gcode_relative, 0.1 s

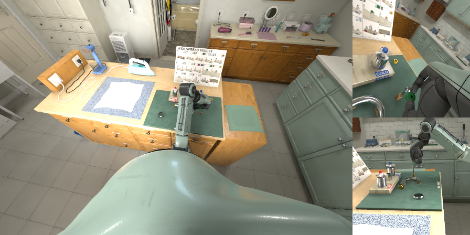R 574 -269 113, 0 0 -100, 19 -98 0, 7, tips 22 36 129, 24 73 130, 8 52 79, -13 49 71. Camera 99 -13 762, 55 -10 -83, -18 -98 0

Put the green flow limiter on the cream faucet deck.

G91 G1 X23.0 Y5.4 Z1.9 A0.0 B0.0 C0.0 S0.0
M100 (middle) 0.0 1.1 -1.6
M100 (ring) 0.0 0.8 -2.8
